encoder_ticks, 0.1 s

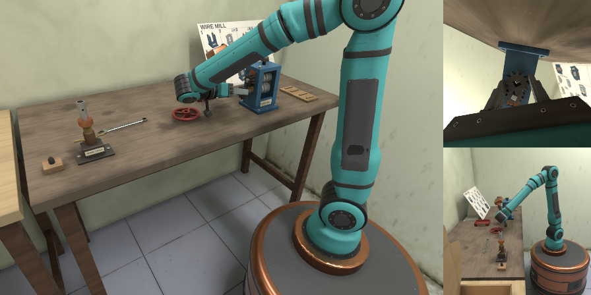R joints -56 6 121 -56 109 114, 454 271 881, 32 -92 -22, 84 38 -39, 47. Base. Camera -460 533 1257, 81 -18 -55, -18 -98 4
1412,2116,3424,1412,3293,3340,47,0,0,2048

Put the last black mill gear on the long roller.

1414,2115,3426,1407,3293,3342,38,0,0,2048
